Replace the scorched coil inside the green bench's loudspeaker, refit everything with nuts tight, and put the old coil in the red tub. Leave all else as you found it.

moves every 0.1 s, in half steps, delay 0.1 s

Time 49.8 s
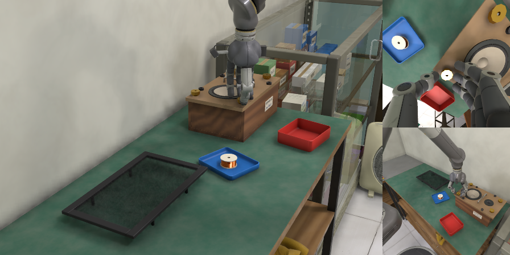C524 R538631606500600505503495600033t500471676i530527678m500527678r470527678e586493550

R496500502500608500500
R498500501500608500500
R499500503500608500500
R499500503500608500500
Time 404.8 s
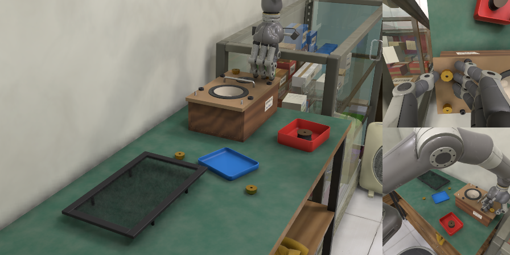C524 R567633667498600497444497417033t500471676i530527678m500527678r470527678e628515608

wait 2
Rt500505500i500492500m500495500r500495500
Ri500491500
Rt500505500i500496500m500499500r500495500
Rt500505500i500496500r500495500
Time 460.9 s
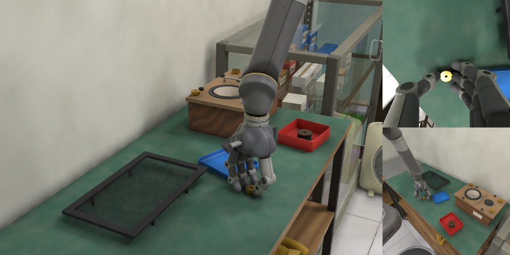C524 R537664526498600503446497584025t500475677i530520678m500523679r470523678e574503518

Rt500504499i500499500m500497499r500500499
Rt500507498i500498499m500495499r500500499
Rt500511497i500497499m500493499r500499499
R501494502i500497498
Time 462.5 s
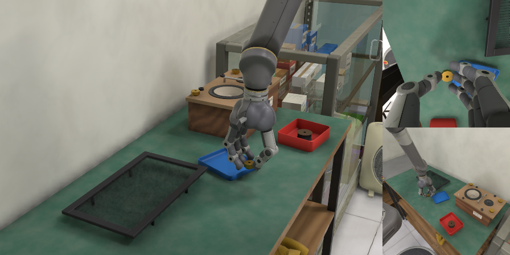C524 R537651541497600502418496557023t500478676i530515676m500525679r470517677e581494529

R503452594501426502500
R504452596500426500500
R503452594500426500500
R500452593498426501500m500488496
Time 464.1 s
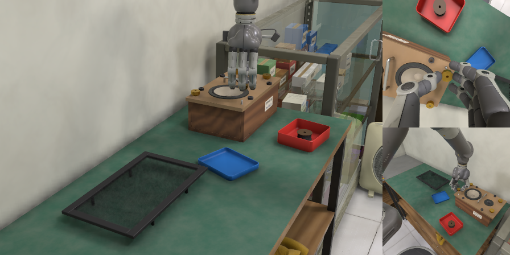C524 R539622607499600493482493402023t500478676i530515676m500524679r470517677e613494583

hold
hold
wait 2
R498520501501500502500
R498540501
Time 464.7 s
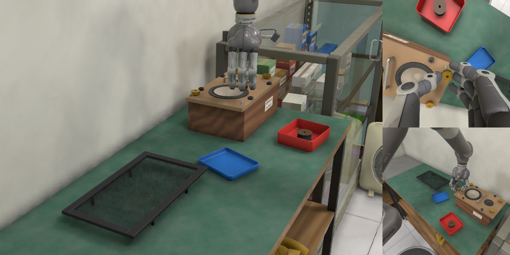C524 R539622607499600493481493402023t500478676i530515676m500524679r470517677e613494583

R498540501
R500530500
R502518499
R499512498
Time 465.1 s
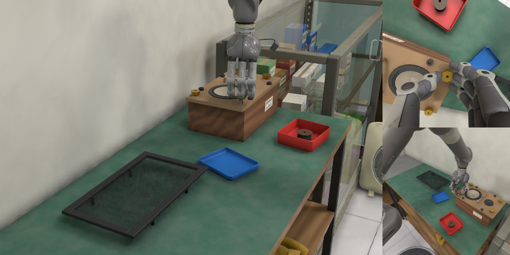C524 R538630607498600493481493402023t500478676i530515676m500524679r470517677e610497586

hold
R500502500
hold
hold
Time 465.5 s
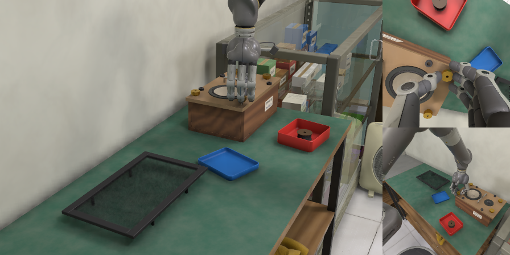C524 R538631607498600493481493402023t500478676i530515676m500524679r470517677e610498586

R500504500
R500508500500502500500
R500508500500512500500
R500504500500530500500
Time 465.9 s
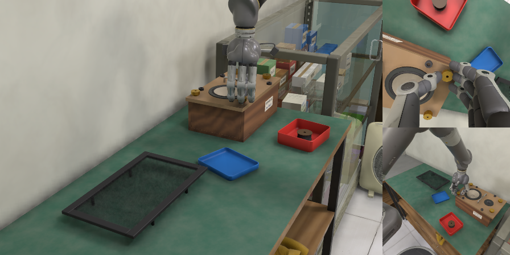C524 R538632607498600493481493402023t500478676i530515676m500524679r470517677e609499587

R502502499500562500500
R504500498500590500500
R504500498500602500500
R501500497500604500500
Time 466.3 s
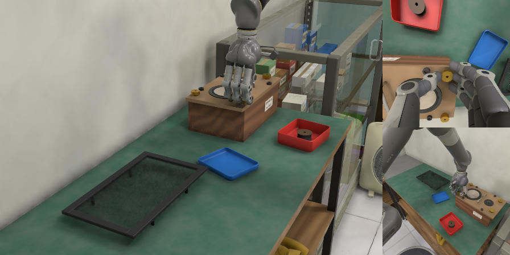C524 R539633607496600494441493420023t500478676i530515676m500524679r470517677e608496583

R501500497500604500500
R501500497500604500500
R501500497499602498500
R500500496499602498500e474492460
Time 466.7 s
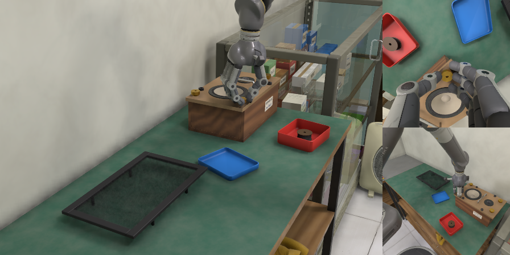C524 R539633607493600499401493486023t500478676i530515676m500524679r470517677e603493574

R498500496502604499500t500506498m500487496
R498500496502604499500
R498500496500604500500
R498502496500604500500
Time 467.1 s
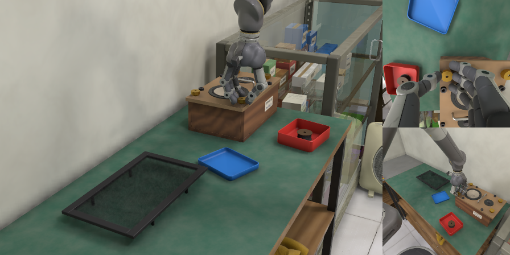C524 R539633606495600504420493560023t500478676i530515676m500524679r470517677e597491564

R496500497500604500500
R496500497502604499500
R497502499502604499500
R496500500500602500500
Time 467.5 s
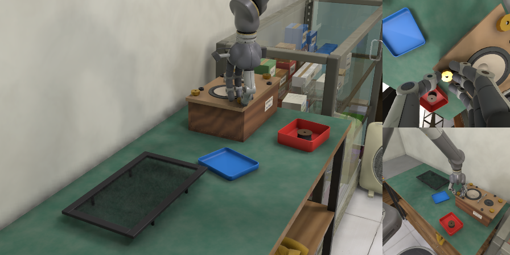C524 R538633606499600507488493599023t500478676i530515676m500524679r470517677e589493554

R496500500500602500500
R496500502500604500500
R496502502500604500500
R496500502500602500500e472524477
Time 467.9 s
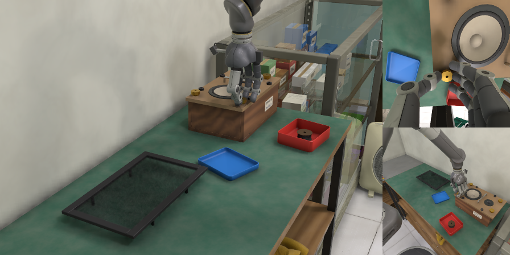C524 R538633606504600505562493578023t500478676i530515676m500524679r470517677e581497546

R497500504502602499500
R497502504502604499500
R499500503500604500500
R500500504500602500500m500488496
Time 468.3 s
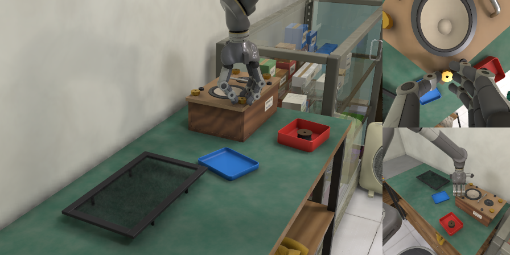C524 R537633606507600501599493511023t500478676i530515676m500524679r470517677e575503541

R500502504500602500500
R499500503500596500500
R501500502500560500500e492512493
R501500502500520500500
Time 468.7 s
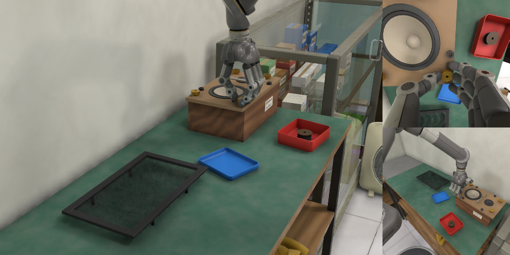C524 R537633607506600496579493439023t500478676i530515676m500524679r470517677e570509536

hold
hold
R500500500500500500500t500503499m500493498
R500498500501498502500t500499500m500499500
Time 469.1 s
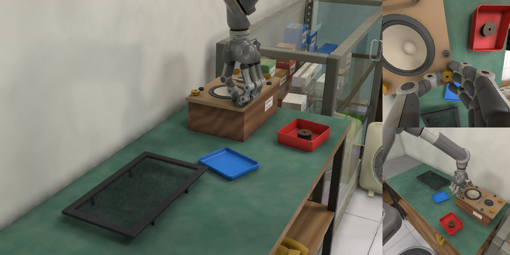C524 R538633607505600495573493432023t500478676i530515676m500524679r470517677e570509536

R500492500502484504500t500498500i500502500m500502500r500502500
R502486499505466504500t500497500i500503500m500503500r500503500
R502490499505434504500t500496500i500505500m500503499r500505500
R500498496501406502500t500495500i500508501m500504500r500507501
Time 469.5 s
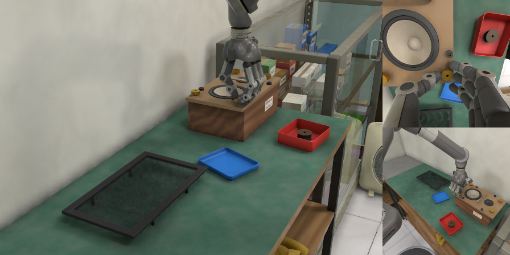C524 R538631607503600498585496447028t500476676i530517676m500527679r470519677e572506536

R501500497500394500500i500508501m500501500r500506501
R502500499500392500500i500507501m500499500r500505501
R501498497500390500500m500498499
R501500497500390500500t500499500
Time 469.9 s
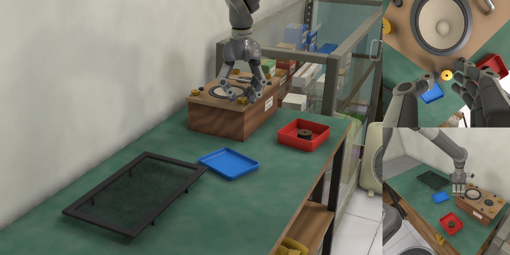C524 R538631606503600501597497525033t500472676i530525677m500528679r470526678e577500541

R502500499499392498500
R502500499499392498500
R502500499498392501500
R502498499498392501500
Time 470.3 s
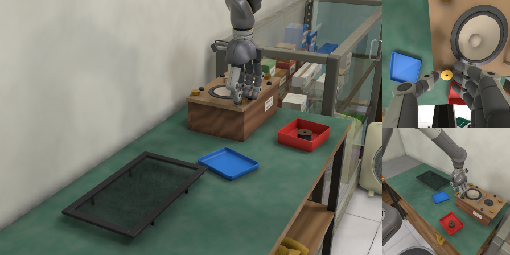C524 R538631606502600503546496589033t500471676i530526678m500527678r470526678e584496548

R503498501500392500500
R503500501500392500500
R503500501500392500500
R503500501498392501500
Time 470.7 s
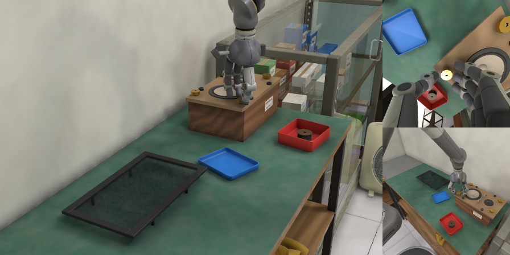C524 R538631606499600504466496594033t500471676i530526678m500527678r470526678e590493556

R503500501498392501500
R501500502500392500500
R501500502500390500500
R501500502500390500500
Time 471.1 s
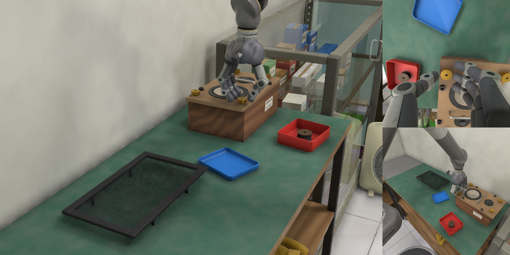C524 R538631606497600502408496538033t500471676i530526678m500527678r470526678e597492565

R501500502500392500500
R501500502499392498500
R499500503499392498500
R496500502500392500500
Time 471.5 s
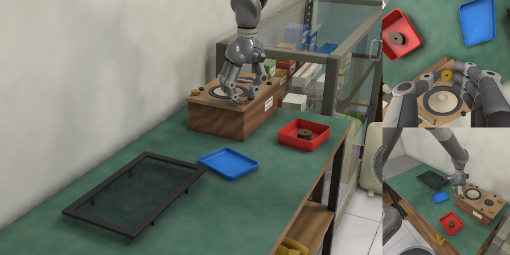C524 R539631607497600499410497457033t500471676i530526678m500527678r470526678e602493573

R498500501498392501500
R500502500498396501500
R499508503500422500500
R498514501500452500500e505516522
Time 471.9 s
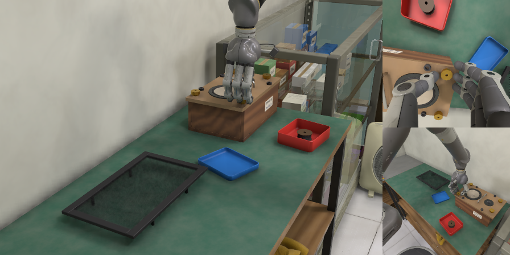C524 R538631607499600497467496406033t500471676i530526678m500527678r470526678e607496581

R499510498500478500500e503510514
hold
R502500499500500500500
hold
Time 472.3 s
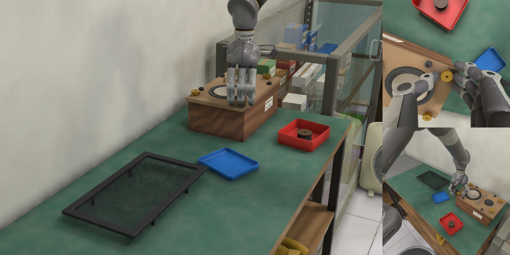C524 R538633607499600497482497402033t500471676i530526678m500527678r470526678e607498584

Rt500504500i500497500m500496500r500496500
Rt500505500i500496500r500495500
R500500500t500505500m500495500r500495500
Rt500505500i500496501m500501500r500495500
Rt500501500i500496501m500501500r500495500
